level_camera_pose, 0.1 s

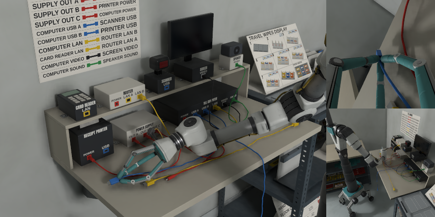R -141 742 1059, -82 37 -44, 32 93 17, 3, tips 0 -9 199, 6 3 200, -6 3 200. Base. Camera 1621, 0 42 91, 100 1 0
R465685515418537456532593517003t500500500i500500500m500500500 B500500500

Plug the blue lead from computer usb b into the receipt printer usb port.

R465683515418536456532593517000t500505498i491496497m507495497
